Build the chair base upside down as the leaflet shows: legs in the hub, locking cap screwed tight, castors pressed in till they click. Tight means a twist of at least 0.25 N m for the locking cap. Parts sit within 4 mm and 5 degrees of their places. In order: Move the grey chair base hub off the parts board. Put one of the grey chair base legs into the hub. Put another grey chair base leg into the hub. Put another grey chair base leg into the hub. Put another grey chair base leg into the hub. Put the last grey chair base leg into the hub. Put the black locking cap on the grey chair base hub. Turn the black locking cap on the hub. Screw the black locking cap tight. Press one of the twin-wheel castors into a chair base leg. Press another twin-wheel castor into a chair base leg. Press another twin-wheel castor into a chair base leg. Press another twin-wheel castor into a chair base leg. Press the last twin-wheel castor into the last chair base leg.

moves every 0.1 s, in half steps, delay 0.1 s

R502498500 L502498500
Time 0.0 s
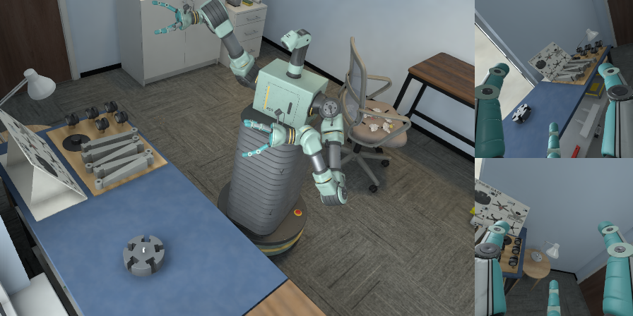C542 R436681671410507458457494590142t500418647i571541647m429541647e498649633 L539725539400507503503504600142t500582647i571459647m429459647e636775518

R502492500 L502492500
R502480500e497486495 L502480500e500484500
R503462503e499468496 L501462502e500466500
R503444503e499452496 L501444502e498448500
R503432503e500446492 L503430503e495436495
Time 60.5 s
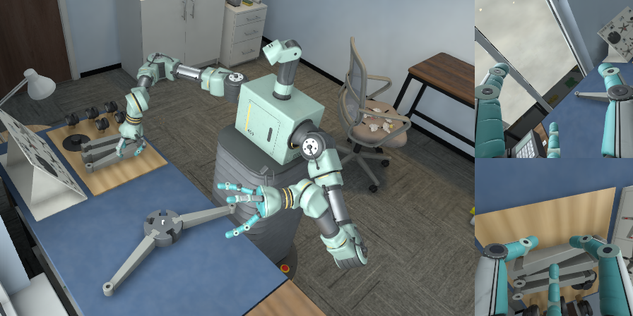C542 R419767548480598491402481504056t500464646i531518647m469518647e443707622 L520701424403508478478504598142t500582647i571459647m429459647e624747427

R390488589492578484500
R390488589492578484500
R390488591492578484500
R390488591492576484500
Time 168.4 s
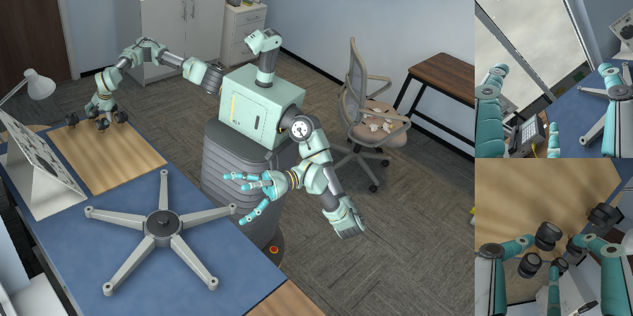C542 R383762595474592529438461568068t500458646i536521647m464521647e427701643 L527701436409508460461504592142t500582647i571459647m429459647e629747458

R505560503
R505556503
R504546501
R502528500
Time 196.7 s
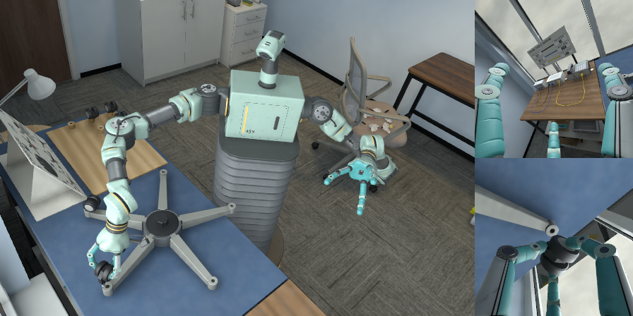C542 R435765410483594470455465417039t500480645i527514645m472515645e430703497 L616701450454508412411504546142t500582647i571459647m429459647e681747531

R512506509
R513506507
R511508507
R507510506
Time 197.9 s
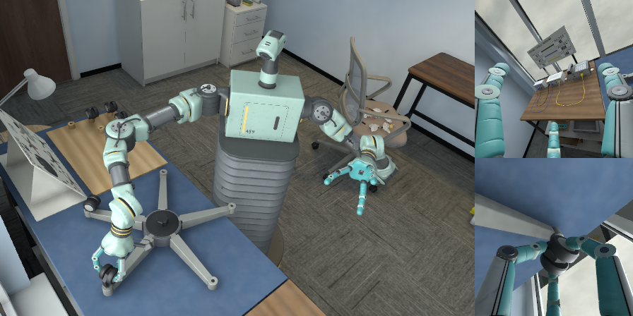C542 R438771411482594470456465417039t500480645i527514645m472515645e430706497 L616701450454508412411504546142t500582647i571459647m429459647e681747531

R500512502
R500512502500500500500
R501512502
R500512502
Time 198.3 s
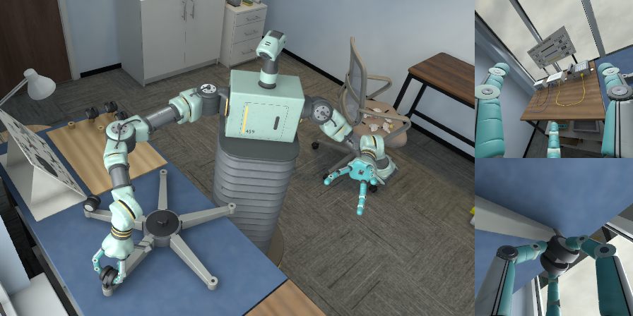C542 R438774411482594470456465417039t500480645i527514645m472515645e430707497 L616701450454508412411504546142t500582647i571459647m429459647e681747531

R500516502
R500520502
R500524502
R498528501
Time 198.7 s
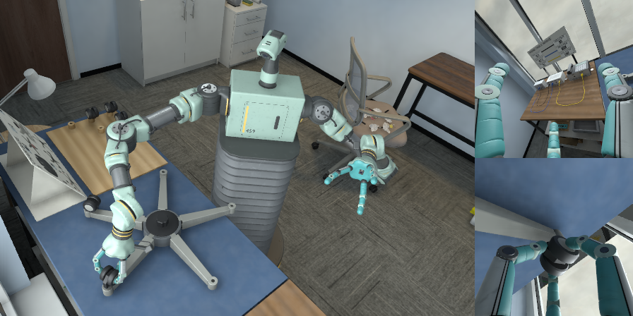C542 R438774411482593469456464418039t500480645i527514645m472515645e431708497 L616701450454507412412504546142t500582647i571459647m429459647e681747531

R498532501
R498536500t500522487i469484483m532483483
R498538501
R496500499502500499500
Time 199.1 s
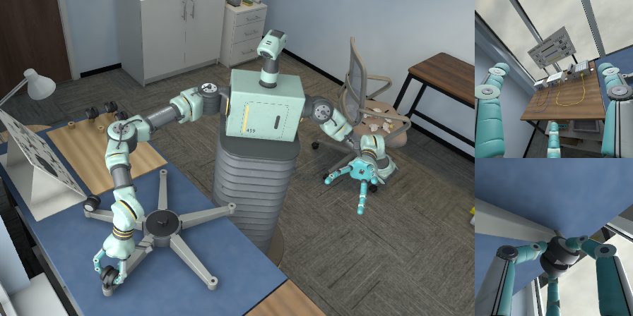C542 R438775411482593468456463418038t500481644i526514644m471514644e431709496 L616701450454507412412504546142t500582647i571459647m429459647e681748530

hold
hold
hold
hold
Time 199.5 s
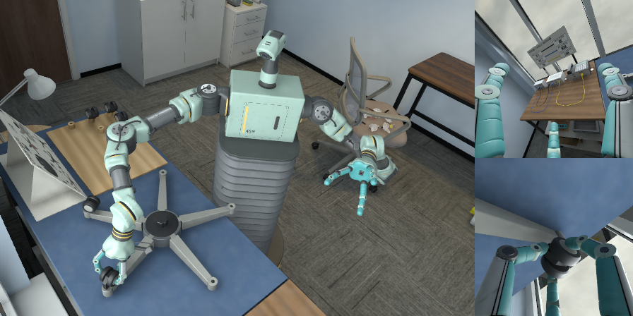C542 R438775411482594469456465418037t500482643i526513644m471513644e431709496 L616701449454508412411504546142t500582647i571459647m429459647e681748530

hold
R499496504502500500500
hold
R500494502
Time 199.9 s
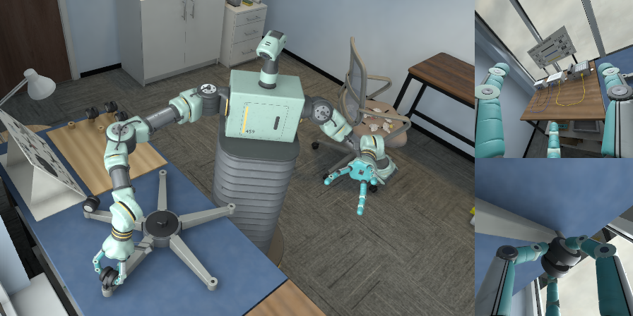C542 R438775411483594470456465417037t500482643i527513644m471513645e431708496 L616701450454508412411504546142t500582647i571459647m429459647e681747531

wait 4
Rt500515492i476488489m525489489
Rt500505498i491496498m509496498
Rt500499500i501500500m499500500
Rt500498500i501501500m499501500
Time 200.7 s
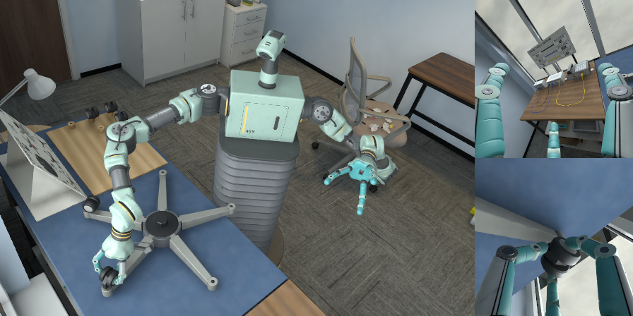C542 R438775411483594470456465417039t500481644i527513645m470513645e431708496 L616701450454508412411504546142t500582647i571459647m429459647e681747531

Rt500497500i502502500m498502500
Rt500497500i503502500m497502500
Rt500482502i510508501m490508501
Rt500482502m492508501
Rt500485502i505505501m496505501
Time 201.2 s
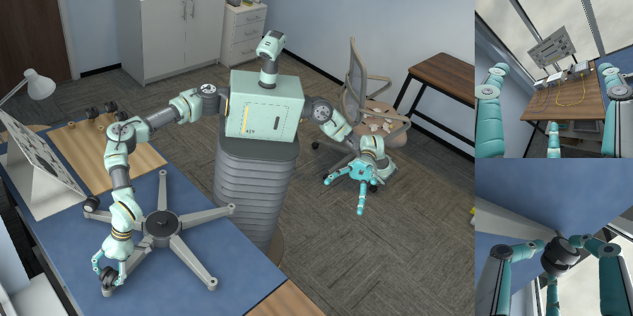C542 R438775411482594470456465417057t500469645i534518646m463518646e431708496 L616701450454508412411504546142t500582647i571459647m429459647e681747531

Rt500493501m501501501
Ri499500500m503499500
hold
R501496504i499500500
R503484507m501500500
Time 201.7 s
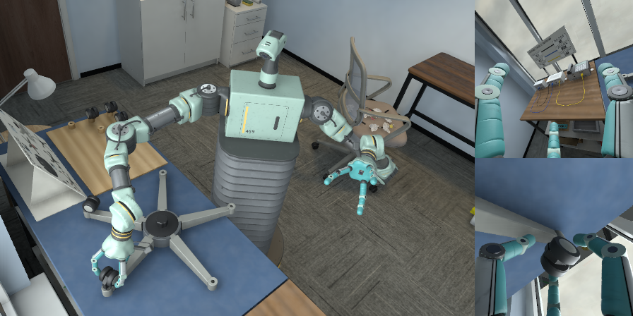C542 R438775411482594470456465417068t500459647i537521646m463521646e431708496 L616701450454508412411504546142t500582647i571459647m429459647e681747531

R504470511
R507450514
R507438514
R507436512
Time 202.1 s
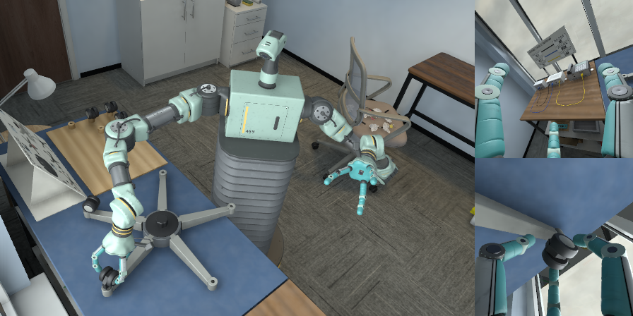C542 R438770412482594470456465417067t500459647i536521646m464521646e430707497 L616701450454508412411504546142t500582647i571459647m429459647e681747531

R506446510
R503462505
hold
hold
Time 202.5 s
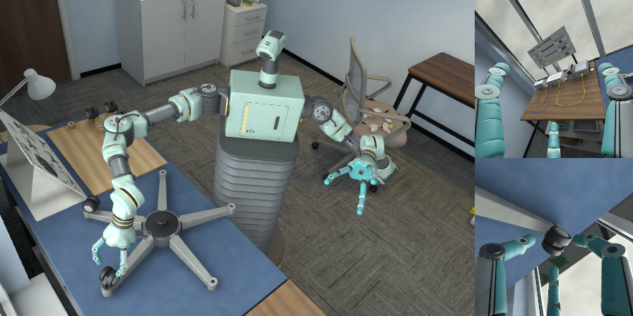C542 R439763413482594470456465417067t500459647i536521646m464521646e429703498 L616701450454508412411504546142t500582647i571459647m429459647e681747531

hold
hold
R487488513499508498500
R471478526497516497500
R449464543493526494500
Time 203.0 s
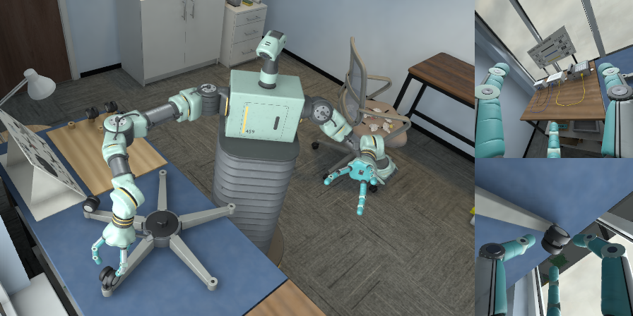C542 R439762413482594470455465418067t500459647i536521646m464521646e429702498 L616701450454508412411504546142t500582647i571459647m429459647e681747531

R433452556492536492500
R418442569488544489500
R408436577488550489500
R408436577488550489500
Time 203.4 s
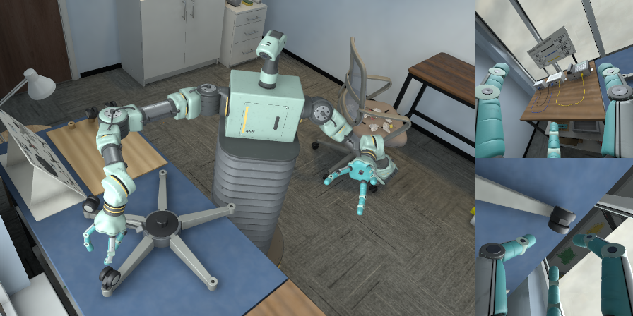C542 R430756420481593469441464428067t500459647i536521646m464521646e422700507 L616701450454508412412504546142t500582647i571459647m429459647e681747531

R413438572490548489500
R428448559490540489500
R446460547494530492500
R466474531495518495500
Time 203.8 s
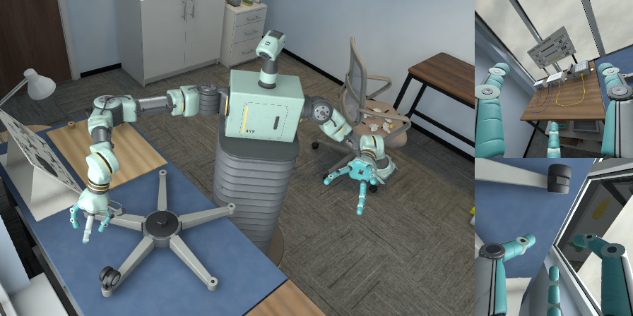C542 R416747431479593469423465448067t500459647i536521646m464521646e416698519 L616701450454508412412504546142t500582647i571459647m429459647e681747531

R484486517499510498500
hold
hold
hold
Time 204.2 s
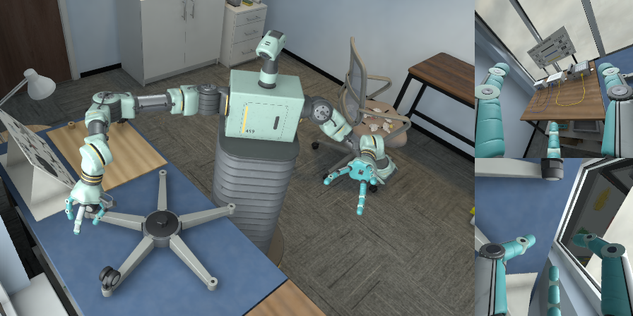C542 R411744435478593469418466455067t500459647i536521646m464521646e414697523 L616701450454508412411504546142t500582647i571459647m429459647e681747531

B500500499
B500502494
B499506485
B498510474
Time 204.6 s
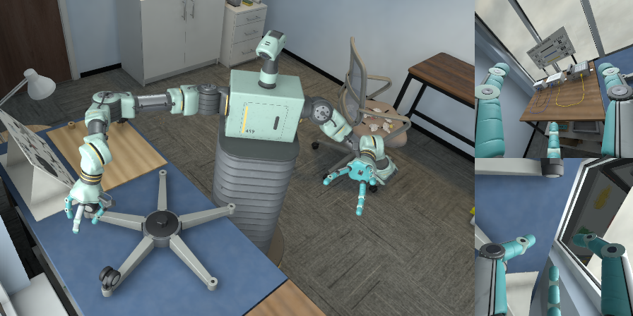C542 R410744437478593469417466456067t500459647i536521646m464521646e414697523 L615701449453508412412504547142t500582647i571459647m429459647e681747530

B498514464
B498517454
B498521444
B497524436
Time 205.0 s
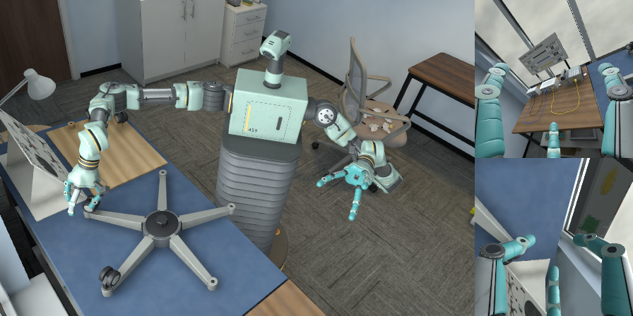C542 R402744455474593472413466466067t500459647i536521646m464521646e416697538 L607701443443508418418504557142t500582647i571459647m429459647e682747518

B497526430
B497528425
B497530421
B497531419
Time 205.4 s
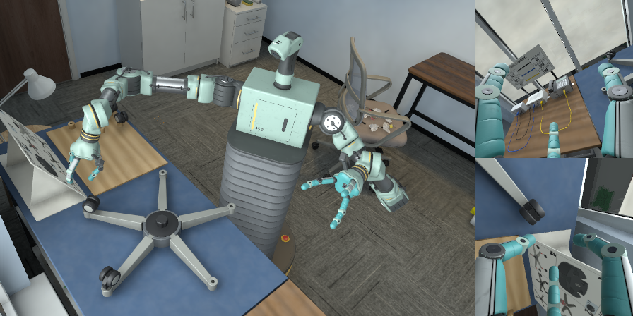C542 R393744490469593478407466485067t500459647i536521646m464521646e423697567 L591701436427508432432504573142t500582647i571459647m429459647e680747494

B498531419
B498530420
B497529422
B497528426
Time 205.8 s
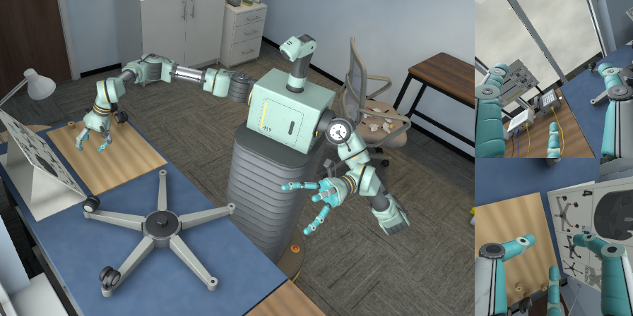C542 R392744530465593486406466507067t500459647i536521646m464521646e440697599 L571701431413508451451504587142t500582647i571459647m429459647e672747466

B498526432
B498523439
B498519447
B498516456
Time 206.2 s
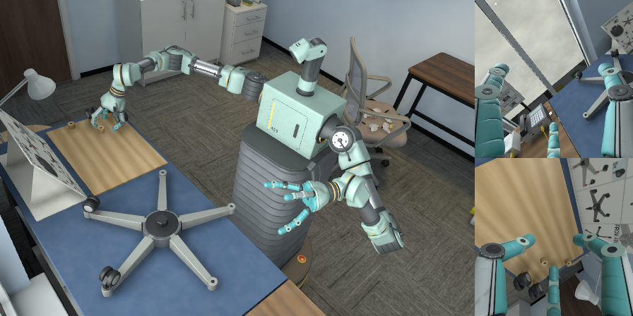C542 R399744563463593493410466525067t500459647i536521646m464521646e459697622 L555701430405508469469504595142t500582647i571459647m429459647e659747445

B498513467
B498509477
B499504488
hold
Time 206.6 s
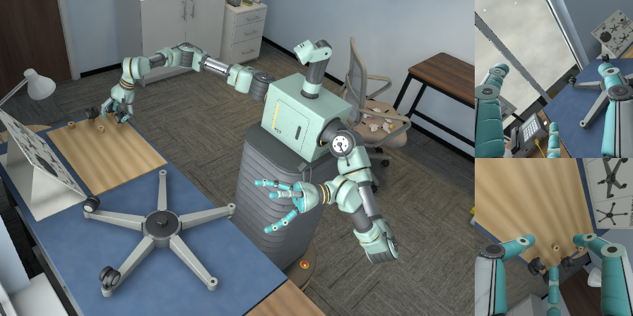C542 R404744577462593497412465533067t500459647i536521646m464521646e471697632 L547701431403508478478504597142t500582647i571459647m429459647e652747435

hold
hold
hold
hold
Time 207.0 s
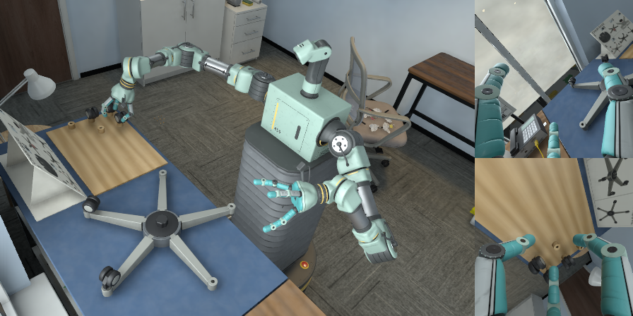C542 R403744578462593497412466533067t500459647i536521646m464521646e472697633 L547701432403508478478504597142t500582647i571459647m429459647e651747434

R502502517502508499500
R501510539505520497500
R498522569508534494500
R494530593512546493500
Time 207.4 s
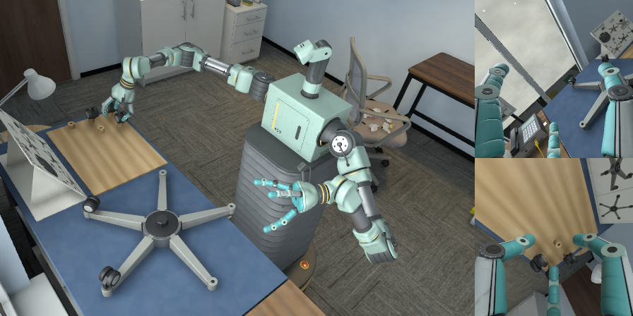C542 R403745581463593500414466538067t500459647i536521646m464521646e472697633 L547701432403508478478504597142t500582647i571459647m429459647e651747434

R494536612514556493500
R494540620518560494500
R494544620517560496500
R494546610517554498500
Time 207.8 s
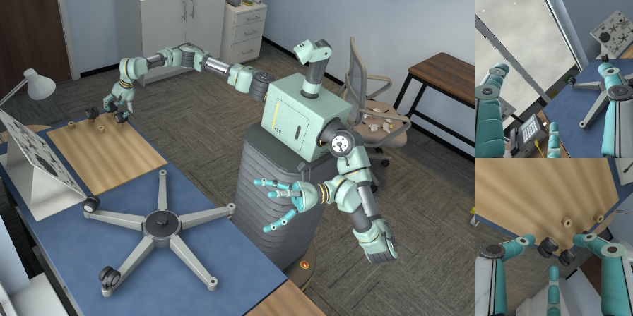C542 R402751598469594516426466558067t500459647i536521646m464521646e473698635 L547701432403508478478504597142t500582647i571459647m429459647e651747434

R498550580513540499500
R501548549508524500500
R503536523
hold
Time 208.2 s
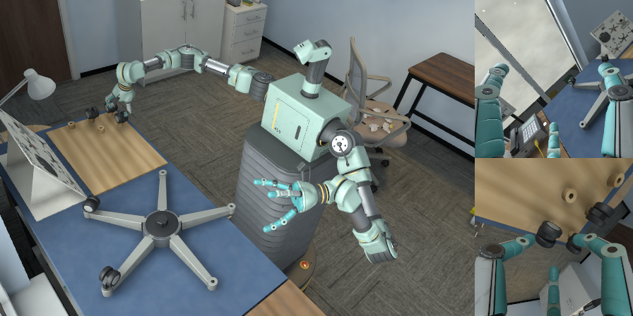C542 R401759611475593528440462570067t500459647i536521646m464521646e473700635 L547701432403508478478504597142t500582647i571459647m429459647e651747434

R503506503
hold
hold
hold
R502516500
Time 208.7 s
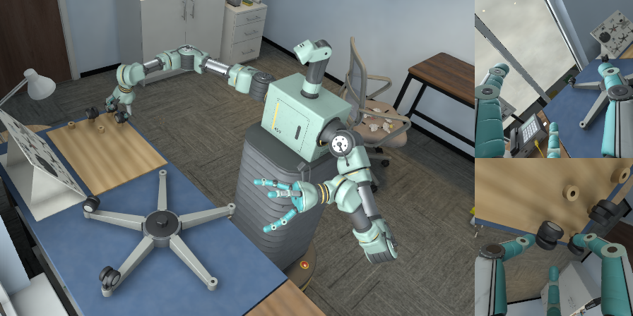C542 R401761611475592529440462571067t500459647i536521646m464521646e473701635 L547701432403508478478504597142t500582647i571459647m429459647e651747434

R502536500500498500500
R502554500500496500500
R502560500
R502554500
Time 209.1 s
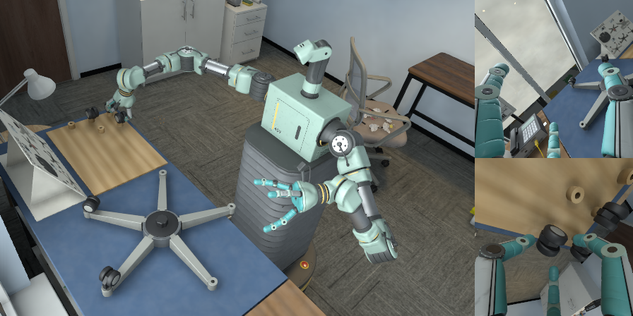C542 R401767611475592529440462570067t500459647i536521646m464521646e473703635 L547701432403508478478504597142t500582647i571459647m429459647e651747434

R502544500
R502528500
hold
hold
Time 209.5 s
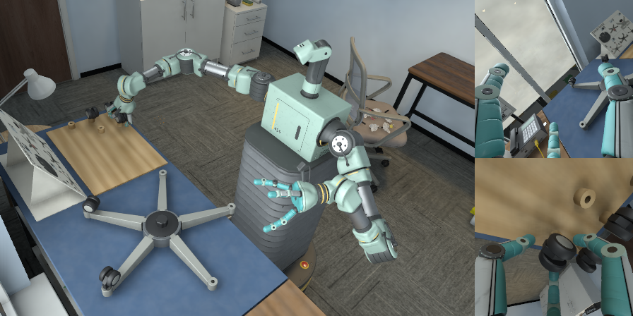C542 R401774611475592529439462570067t500459647i536521646m464521646e473705634 L547701432403508478478504597142t500582647i571459647m429459647e651747434

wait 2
Rt500504500i497498500m504498500
Rt500505500i496498500
Rt500505500i496498500m504498500
Rt500505500i496498500m504498500
